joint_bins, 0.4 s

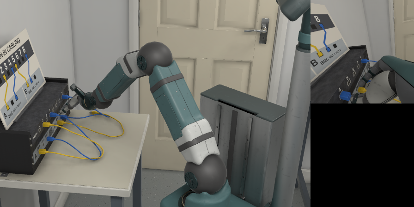R joints 97 34 101 -16 66, 13 -703 153, 47 -65 -60, -80 -59 0, 10, tips 16 29 125, 15 65 125, 6 43 74. Torso joints 595. Base. Camera 920 618 949, -65 -61 -44, -69 72 1

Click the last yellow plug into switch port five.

125 139 124 121 128 25 128 128 128 128 128 128 128 128 128 128 128 128 128
